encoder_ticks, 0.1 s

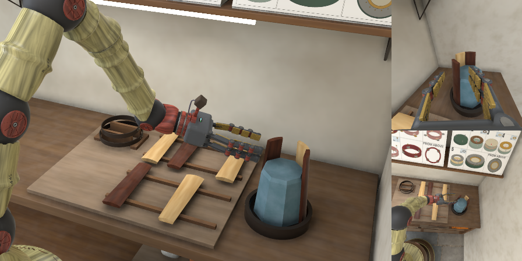R joints -8 23 11 116 -110 62 -26, 685 -135 202, 61 -75 -26, -78 -62 -4, 66. Torso joints 95. Base. Camera -134 -713 839, 62 59 -52, 70 -72 1
1953,2304,2178,3370,798,2752,1749,66,95,0,0,2048

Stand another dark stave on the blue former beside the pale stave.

2013,2227,2204,3449,591,2675,1819,66,95,0,0,2048
